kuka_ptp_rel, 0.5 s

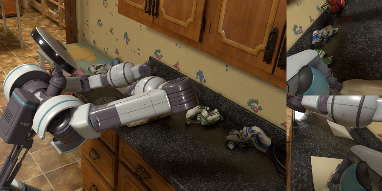R joints -24 139 52 134 63 -34 58, 563 -8 965, 3 3 -100, 64 76 4, 0, tips 18 50 153, 30 60 154, 6 58 153. L joints 95 27 -53 98 69 -77 -2, 770 -38 963, 1 -3 -100, -50 86 -3, 0, tips 19 -48 154, 31 -62 155, 5 -60 154. Torso joints 379. Base. Camera -399 -1274 1957, 56 68 -47, 79 -61 6

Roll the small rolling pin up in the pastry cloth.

R: PTP_REL {A1 -0.07, A2 0.06, A3 0.01, A4 -0.08, A5 -0.06, A6 0.02, A7 0.03}
R: SET_thumb({thumb_x -0.4, thumb_y -2.1, thumb_z 1.3})
R: SET_index({index_x 0.6, index_y 2.3, index_z 0.7})
L: GRIP(0.6)
